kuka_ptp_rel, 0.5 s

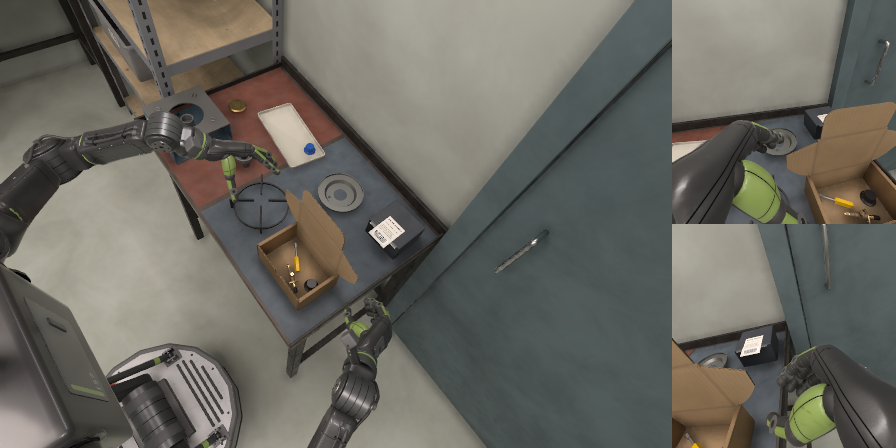R joints 26 39 -17 102 55 -53 56, 573 -195 143, 22 75 -62, 96 -27 1, 34, tips 15 23 124, 21 71 125, 4 71 125, -12 72 122, -28 74 109. L joints 47 51 -33 111 62 -62 56, 541 170 225, 12 -60 -79, -99 -5 -11, 96, tips 15 12 123, 21 -104 125, 4 -106 125, -13 -107 122, -28 -105 102. Torso joints 405. Base. Camera 285 -296 997, 39 31 -87, 77 -62 13

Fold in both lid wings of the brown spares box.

R: PTP_REL {A1 6.38, A2 -1.27, A3 -1.90, A4 -6.21, A5 6.83, A6 -1.31, A7 -6.71}
R: GRIP(24.8)
R: SET_thumb({thumb_x 0.3, thumb_y 5.3, thumb_z -0.8})
R: SET_index({index_x 0.0, index_y -3.7, index_z -0.6})
R: SET_middle({middle_x 0.0, middle_y -2.8, middle_z -0.1})
R: SET_ring({ring_x 0.0, ring_y -3.9, ring_z 0.0})
R: SET_little({little_x -0.3, little_y -4.1, little_z 0.1})
L: PTP_REL {A1 -2.64, A2 -1.53, A3 1.01, A4 -5.80, A5 2.75, A6 5.36, A7 -3.40}
L: GRIP(74.8)
L: SET_thumb({thumb_x 0.2, thumb_y -16.5, thumb_z 1.9})
L: SET_index({index_x -0.1, index_y 13.3, index_z 1.1})
L: SET_middle({middle_x 0.1, middle_y 13.0, middle_z 0.3})
L: SET_ring({ring_x 0.1, ring_y 12.0, ring_z 0.0})
L: SET_little({little_x -0.2, little_y 9.5, little_z 5.0})
